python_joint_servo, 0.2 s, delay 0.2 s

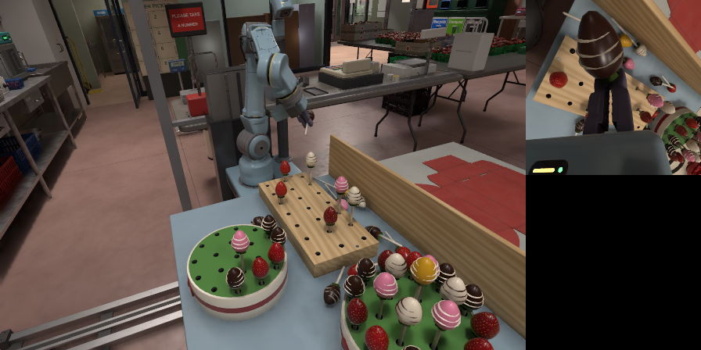R joints 76 -7 66 109 8 97 -10, 407 76 249, 2 53 -85, 62 66 42, 5. Torso joints 351. Base. Camera 1153 -314 556, -83 26 -50, 34 94 -7
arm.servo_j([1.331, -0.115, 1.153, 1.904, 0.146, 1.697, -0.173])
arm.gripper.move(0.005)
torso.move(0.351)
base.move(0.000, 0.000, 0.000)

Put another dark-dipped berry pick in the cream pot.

arm.servo_j([1.372, 0.092, 1.080, 1.751, 0.133, 1.791, 0.009])
arm.gripper.move(0.006)
